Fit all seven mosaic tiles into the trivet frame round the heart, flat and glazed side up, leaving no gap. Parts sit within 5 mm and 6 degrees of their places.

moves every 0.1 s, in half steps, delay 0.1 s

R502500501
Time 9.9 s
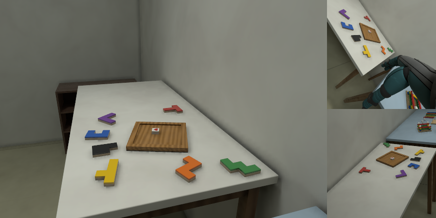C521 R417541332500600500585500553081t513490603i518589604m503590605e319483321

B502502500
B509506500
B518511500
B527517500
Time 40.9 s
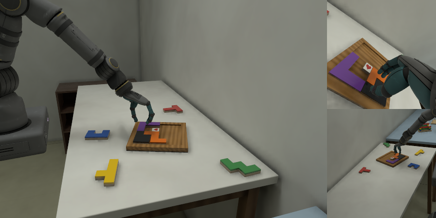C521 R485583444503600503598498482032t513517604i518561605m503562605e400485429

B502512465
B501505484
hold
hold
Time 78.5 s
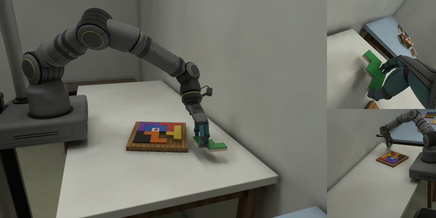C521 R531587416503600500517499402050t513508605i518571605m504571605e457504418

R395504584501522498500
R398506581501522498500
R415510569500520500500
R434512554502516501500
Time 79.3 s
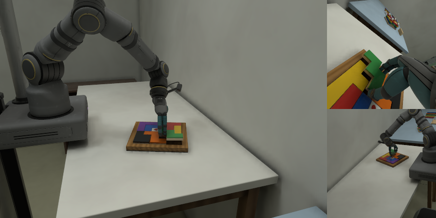C521 R504590438505600500497500400050t513508605i518571605m504571605e453495423

hold
hold
R500502500
R502504501499502502500
R502506501
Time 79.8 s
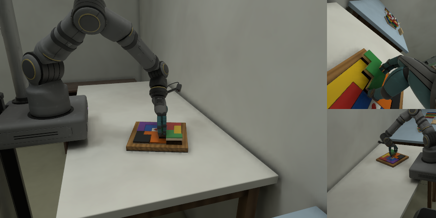C521 R504590438505600500497500400050t513508605i518571605m504571605e453495423

R502508501
R500508500
R500508500
R500508500
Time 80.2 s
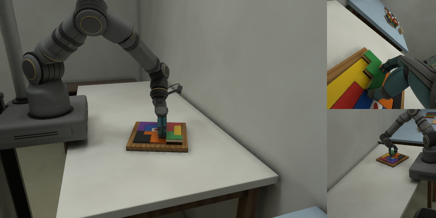C521 R504591438504600499496500400050t513508605i518571605m504571605e454496424

hold
R500498500
hold
hold
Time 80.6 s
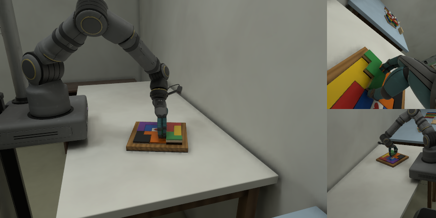C521 R504592438504600499496500400050t513508605i518571605m504571605e454497424

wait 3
R501498498
R501496498
R501494498
R500494500
hold
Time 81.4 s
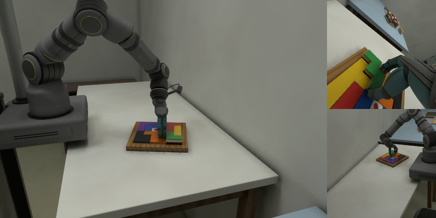C521 R504591438504600499496500400050t513508605i518571605m504571605e454496424

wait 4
R500500500
R500504500
R500506500
R500506500
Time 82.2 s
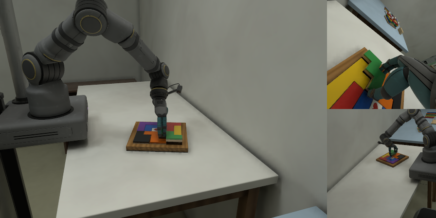C521 R504591438504600499496500400050t513508605i518571605m504571605e454496424

R500506500
R500506500
R500498500
hold
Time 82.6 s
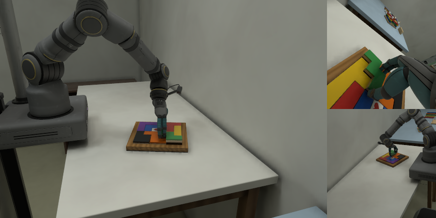C521 R504592438505600499496500400050t513508605i518571605m504571605e454497424

hold
R501500498
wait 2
R500498500
R500496500
R500494500
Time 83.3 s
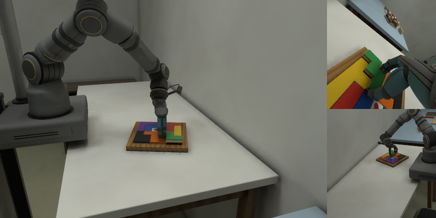C521 R504592438504600499496500400050t513508605i518571605m504571605e454496424

R500492500
hold
hold
hold
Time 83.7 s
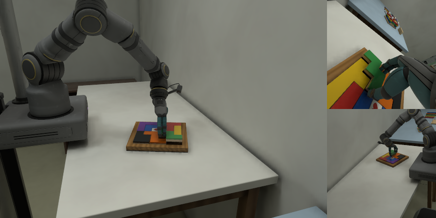C521 R504591438504600499496500400050t513508605i518571605m504571605e454496424

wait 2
R502502501
R502504501
R502506501
R501504498
R501504498
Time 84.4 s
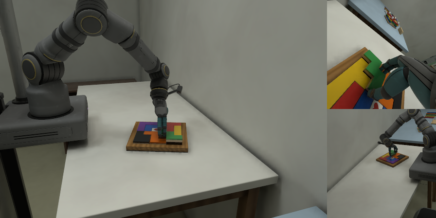C521 R504591438504600499496500400050t513508605i518571605m504571605e454496424

R501504498
R500506500
hold
R500498500i498488499m501492499
hold
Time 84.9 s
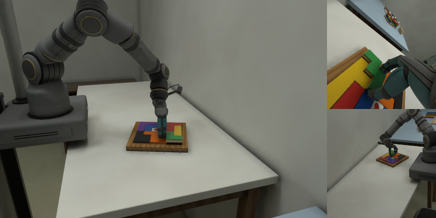C521 R504592438505600499496500400050t513508605i518571605m503571605e454497424

hold
hold
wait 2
R501498498
R501496498
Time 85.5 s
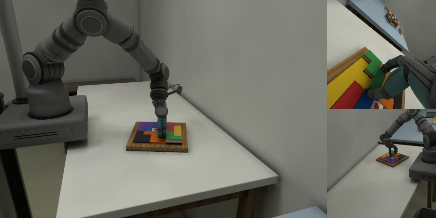C521 R504592438504600499496500400050t513508605i517570605m504571605e454496424

R500494500
R500492500
hold
hold
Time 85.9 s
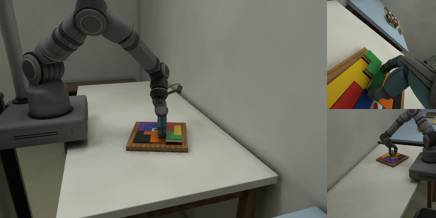C521 R504591438504600499496500400050t513508605i517570605m504571605e454496424

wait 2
R500500500
R502502501503500499500
R502504501
R500504500
R500506500
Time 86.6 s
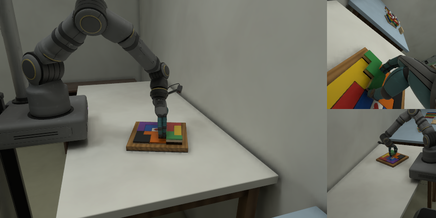C521 R504591438505600500496501400050t513508605i517570605m504571605e454496424

R500506500
R500506500
hold
hold
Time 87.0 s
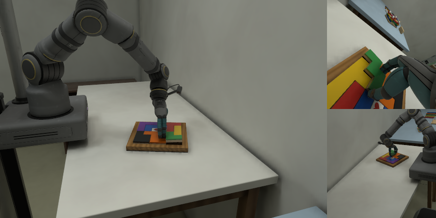C521 R504592438505600501496501400050t512508605i517570605m504571605e454496424

hold
hold
R500500500t500510500i500494500m500496500
Rt499500500i500499500m500499500
Rt500499500i500501500m500501500
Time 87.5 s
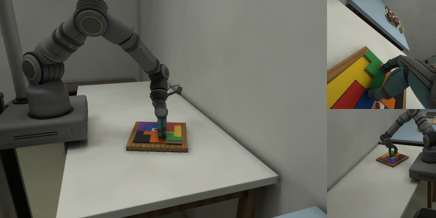C521 R504592438505600501496501400051t513508605i517571605m504571605e454497424

Rt500499500i500502500m500502500
Rt500499500i500503500m500503500
R501498498t500498500i500503500m500503500
R503484499t500497500i500503500m500505500
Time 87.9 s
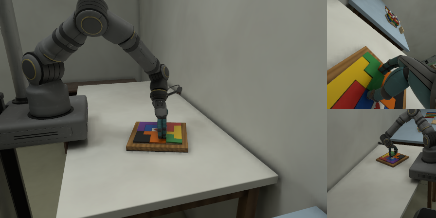C521 R504593438505600500496501400055t513505605i517573605m504572605e454497424

R502460501
R500416500m500502500
R496380501
R481376500499500504500i501501500m500499500
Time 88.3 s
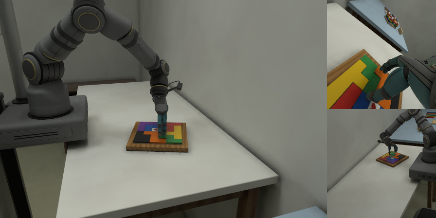C521 R504586438505600500496501400061t513503605i517576605m504577605e451493424

R465396499500500506500t500496500i501504500m500503500
R448438500499500508500t500491500i501509500m500508500e442456504
R441470500500500506500t500488499i500512499m500513500
R449492500498500506500
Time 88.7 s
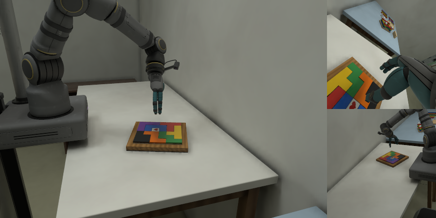C521 R499568438503600500496501400069t512498605i518580606m504580605e440482425

R466498500i500504499
R484500499
R494500498501500503500
hold
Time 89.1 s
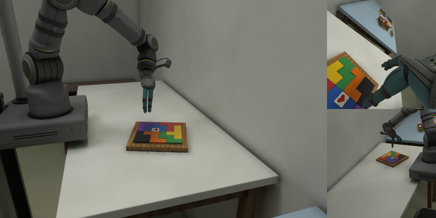C521 R492567438501600500497500400081t512490603i518589604m504590605e435479426

hold
hold
hold
hold
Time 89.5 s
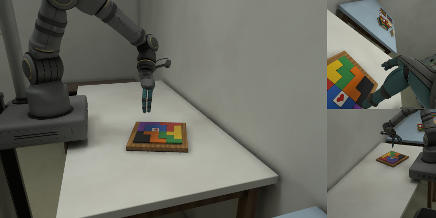C521 R491567438500600500497500400081t512490603i518589604m504590605e435479426

hold
hold
hold
hold
